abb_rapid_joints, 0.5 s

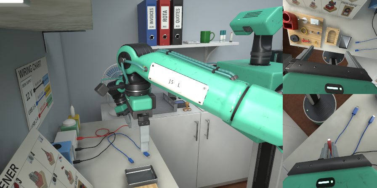R joints 95 47 -99 94 113 -87 -102, 569 -231 73, -29 20 -94, 54 84 1, 11. L joints 104 38 -83 89 101 -106 53, 622 213 257, 0 0 -100, 0 -100 0, 110. Torso joints 605. Base. Camera 720 684 523, -21 -93 -29, -97 23 -3
T_ROB_R: MoveAbsJ [95.1,46.7,-99.3,93.9,113.3,-87.4,-101.9], vmax, fine, tool0;
T_ROB_R: g_MoveTo 11.3;
T_ROB_L: MoveAbsJ [103.5,38.5,-82.5,89.0,100.6,-105.8,52.7], vmax, fine, tool0;
T_ROB_L: g_MoveTo 110.0;
Set_torso [604.6];
Set_base [0.0,0.0,0.0];

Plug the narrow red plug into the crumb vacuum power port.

T_ROB_R: MoveAbsJ [98.7,48.6,-103.1,95.2,104.9,-77.4,-64.3], vmax, fine, tool0;
T_ROB_R: g_MoveTo 0.0;
T_ROB_L: MoveAbsJ [103.6,38.4,-82.5,88.9,100.6,-105.9,52.7], vmax, fine, tool0;
Set_torso [603.5];
Set_base [-0.2,0.0,0.0];
